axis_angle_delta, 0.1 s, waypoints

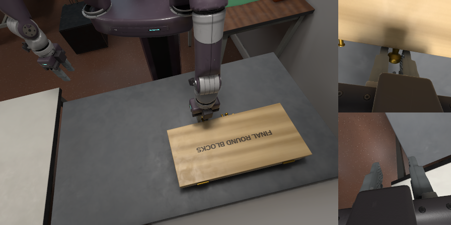R 312 -308 951, 0 0 -100, 100 6 0, 44. L 433 281 860, 1 1 -100, 34 -94 0, 22. Base. Camera 732 252 1475, -45 -15 -88, -13 99 -10

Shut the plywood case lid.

right position: 0.0 0.0 0.0
left position: -0.2 0.0 -0.2; rotation: -0.23 0.97 0.00 0.7; gripper: 3.3
base: 0.0 0.0 0.0
